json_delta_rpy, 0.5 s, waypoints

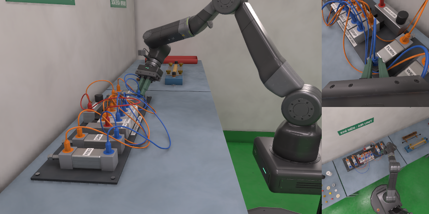R 642 -197 870, 33 54 -77, 85 -53 0, 14. Base. Camera 456 858 1194, 9 -93 -34, -100 -9 -1

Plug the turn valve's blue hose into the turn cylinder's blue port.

{"arm": {"position": {"x": -0.3, "y": -0.1, "z": 5.0}, "rotation": {"roll": 0.6, "pitch": -0.4, "yaw": 0.0}, "grip": 0.41}, "base": {"forward": 0.0, "left": -0.1, "turn_left": 0.0}}
